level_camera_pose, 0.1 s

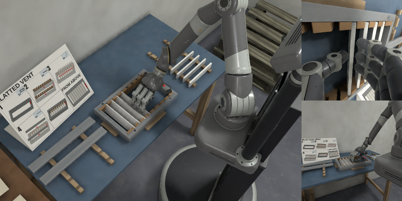R 29 1343 929, -44 74 -50, -49 -67 -56, 15, tips 0 -20 176, 30 18 178, 0 18 178, -30 18 178. Camera 1392, 5 81 58, 100 -6 0
R507836482456574450451433444015t500500500i500500500m500500500r500500500

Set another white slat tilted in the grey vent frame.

R510831485455575451449433445015
